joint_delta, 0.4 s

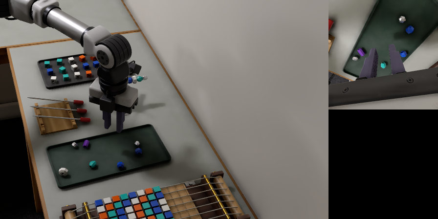R joints -41 90 92 110 91 87 -108, 700 -114 85, 1 0 -100, 62 -78 1, 23. Torso joints 643. Base. Camera 279 -969 930, 43 64 -64, 86 -50 7

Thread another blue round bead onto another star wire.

R588467525474535487248500 T498 B500500500
